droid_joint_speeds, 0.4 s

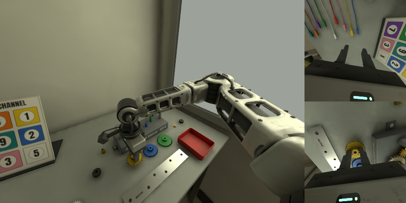R joints 98 32 -102 112 -87 80 -22, 381 -87 40, 0 0 -100, 98 20 0, 26. L joints 141 71 -126 106 -72 98 110, 382 366 182, 0 1 -100, 98 -21 0, 40. Torso joints 312. Base. Camera 122 -40 414, 79 -39 -47, -44 -90 0

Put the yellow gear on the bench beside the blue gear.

[-0.08, -0.02, -0.05, -0.01, -0.09, -0.06, 0.01, 1.00, 0.00, 0.00, 0.00, 0.00, 0.00, 0.00, 0.00, 0.63, 0.000, 0.000, 0.000, 0.000]
